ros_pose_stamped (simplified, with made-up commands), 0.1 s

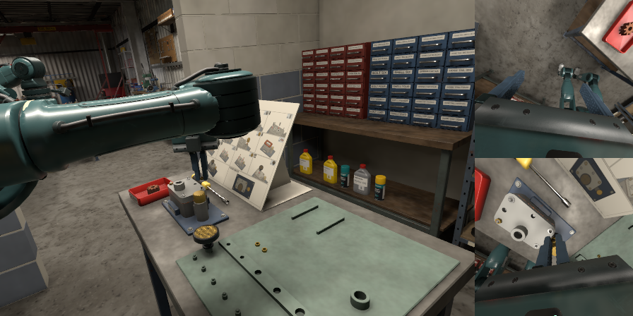R 484 -146 109, 0 0 -100, 54 -84 0, 9. L 337 319 213, 0 0 -100, 0 -100 0, 110. Base. Camera 11 -631 376, 75 57 -33, 58 -81 -10
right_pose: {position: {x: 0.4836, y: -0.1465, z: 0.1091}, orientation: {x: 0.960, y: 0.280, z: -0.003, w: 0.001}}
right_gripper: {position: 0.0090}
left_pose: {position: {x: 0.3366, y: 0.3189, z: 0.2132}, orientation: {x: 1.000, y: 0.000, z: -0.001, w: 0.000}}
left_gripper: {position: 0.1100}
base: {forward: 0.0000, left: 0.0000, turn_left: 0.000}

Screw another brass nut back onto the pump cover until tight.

right_pose: {position: {x: 0.4881, y: -0.1341, z: 0.1035}, orientation: {x: 0.931, y: 0.365, z: 0.000, w: 0.001}}
right_gripper: {position: 0.0000}
left_pose: {position: {x: 0.3368, y: 0.3185, z: 0.2135}, orientation: {x: 1.000, y: 0.000, z: -0.001, w: 0.000}}
